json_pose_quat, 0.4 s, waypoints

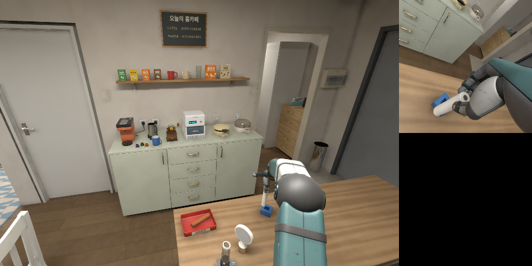R 665 -360 229, 1 -1 -100, 85 -53 1, 16, tips 16 29 124, 21 59 125, 4 60 126. Base. Camera 30 151 856, 90 -21 -39, -23 -97 0
{"arm": {"position": [0.665, -0.360, 0.229], "rotation": [0.004, 0.874, 0.486, 0.001], "gripper": 0.016, "thumb": [0.016, 0.029, 0.124], "index": [0.021, 0.059, 0.125], "middle": [0.004, 0.060, 0.126]}, "base": [0.000, 0.000, 0.000]}

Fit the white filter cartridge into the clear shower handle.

{"arm": {"position": [0.612, -0.274, 0.258], "rotation": [0.002, 0.856, 0.517, -0.002], "gripper": 0.001, "thumb": [0.017, 0.048, 0.118], "index": [0.020, 0.049, 0.121], "middle": [0.004, 0.051, 0.122]}}
